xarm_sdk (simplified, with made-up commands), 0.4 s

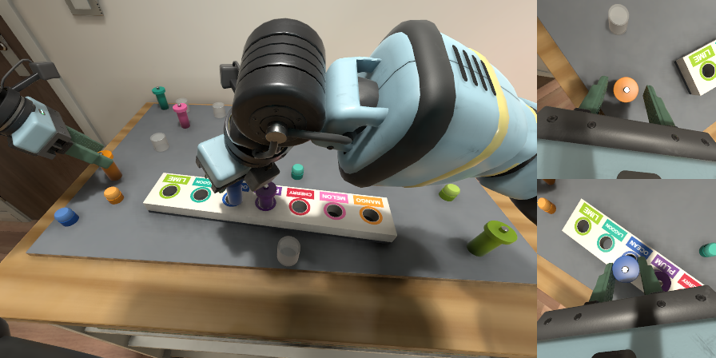R 455 115 110, 31 38 -87, 76 -65 -2, 35. L 503 411 80, 39 -31 -87, -62 -79 0, 55. Base. Head 10 46. Camera 219 14 368, 68 12 -72, 17 -98 0
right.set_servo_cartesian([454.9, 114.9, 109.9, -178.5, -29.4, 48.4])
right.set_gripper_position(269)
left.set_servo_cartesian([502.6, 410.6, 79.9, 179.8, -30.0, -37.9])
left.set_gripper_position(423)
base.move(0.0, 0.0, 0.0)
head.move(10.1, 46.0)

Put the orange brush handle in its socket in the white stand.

right.set_servo_cartesian([466.1, 125.9, 102.6, -178.5, -29.6, 48.4])
right.set_gripper_position(4)
left.set_servo_cartesian([502.9, 410.5, 68.8, 180.2, -29.7, -38.1])
left.set_gripper_position(130)
base.move(-0.2, -0.1, 0.0)
head.move(10.0, 45.9)
